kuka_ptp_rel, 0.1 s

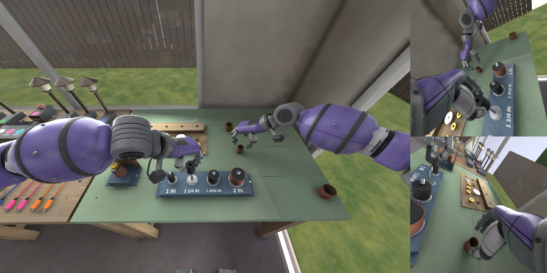R joints 86 52 -80 92 90 -45 -27, 524 -160 68, 0 1 -100, 51 86 1, 42, tips 15 19 124, 24 75 125, 6 76 125, -10 40 66. L joints 84 51 -77 135 52 -64 34, 377 49 137, -1 0 -100, -64 77 0, 25, tips 15 -28 124, 24 -67 125, 6 -67 125, -10 -43 56. Torso joints 463. Base. Head 0 48. Camera 151 0 529, 67 0 -74, 0 -100 0

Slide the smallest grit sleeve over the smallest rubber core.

R: PTP_REL {A1 0.00, A2 -0.25, A3 0.06, A4 -0.37, A5 0.09, A6 -0.07, A7 -0.17}
R: GRIP(42.0)
L: PTP_REL {A1 0.02, A2 -0.05, A3 -0.01, A4 -0.05, A5 0.01, A6 -0.01, A7 -0.01}
L: GRIP(10.1)
